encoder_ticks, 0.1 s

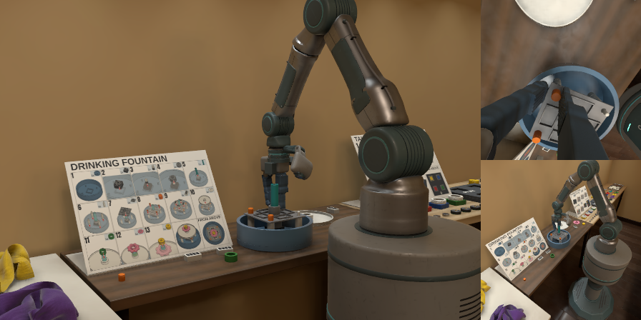R joints 13 30 118 1 35 -101, 482 -98 94, -4 2 -100, -100 4 4, 24. Torso joints 180. Base. Camera -618 1073 470, 73 -67 -14, -68 -74 -1
2191,2388,3386,2058,2448,902,24,180,0,0,2048

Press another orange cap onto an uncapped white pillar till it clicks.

2191,2388,3386,2059,2447,901,30,180,0,0,2048
